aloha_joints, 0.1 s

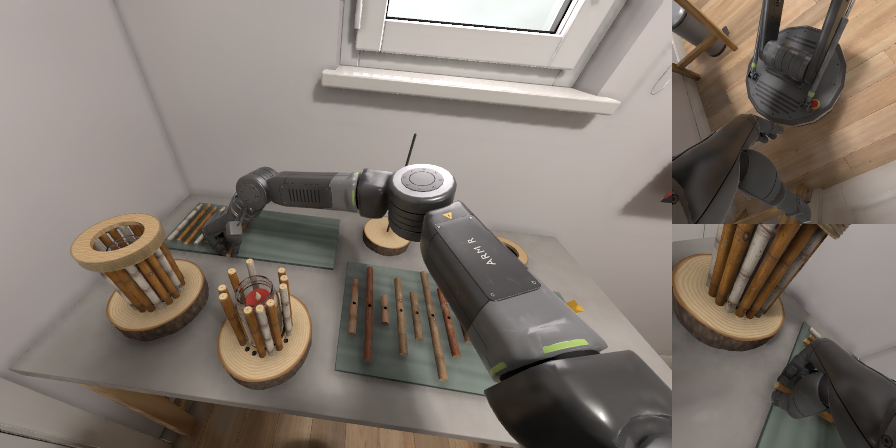R joints 102 16 -104 67 107 -43 -17, 625 18 810, 1 -1 -100, 47 88 0, 2, tips 15 34 125, 16 58 126, 6 44 72, -10 40 64, -21 39 58. L joints 12 62 -43 138 51 -85 -54, 220 263 639, 16 45 -88, 38 79 48, 96, tips 15 12 123, 21 -106 124, 4 -106 125, -13 -107 122, -28 -104 102. Torso joints 180. Base. Head -24 32. Camera 159 -35 1270, 67 -35 -65, -40 -91 7
[0.210, 1.080, -0.748, 2.403, 0.883, -1.487, -0.943, 1.00, 0.015, 0.012, 0.123, 0.021, -0.106, 0.124, 0.004, -0.106, 0.125, -0.013, -0.107, 0.122, -0.028, -0.104, 0.102, 1.785, 0.279, -1.810, 1.167, 1.864, -0.752, -0.295, 0.02, 0.015, 0.034, 0.125, 0.016, 0.058, 0.126, 0.006, 0.044, 0.072, -0.010, 0.040, 0.064, -0.021, 0.039, 0.058, 0.180, 0.000, 0.000, 0.000, -0.423, 0.558]

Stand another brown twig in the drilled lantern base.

[0.208, 1.078, -0.749, 2.400, 0.881, -1.485, -0.945, 1.00, 0.015, 0.012, 0.123, 0.021, -0.106, 0.124, 0.004, -0.106, 0.125, -0.013, -0.107, 0.122, -0.028, -0.104, 0.102, 1.839, 0.280, -1.846, 1.195, 1.857, -0.738, -0.266, 0.00, 0.015, 0.037, 0.124, 0.016, 0.056, 0.125, 0.006, 0.043, 0.072, -0.010, 0.040, 0.064, -0.021, 0.039, 0.058, 0.181, 0.000, 0.000, 0.000, -0.423, 0.558]
